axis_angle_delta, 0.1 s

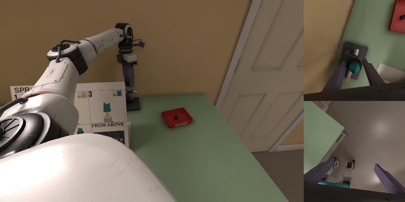R 410 -160 340, 0 0 -100, 0 -100 0, 128. L 398 688 157, 0 0 -100, 0 -100 0, 53. Base. Head 55 36. Camera 120 72 514, 46 66 -59, 82 -57 0

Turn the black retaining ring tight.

right position: 0.0 0.0 0.0
left position: 0.0 0.0 0.0; rotation: 0.81 -0.40 0.43 0.1; gripper: 1.3
base: 0.0 0.0 0.0
head: -0.1 0.0
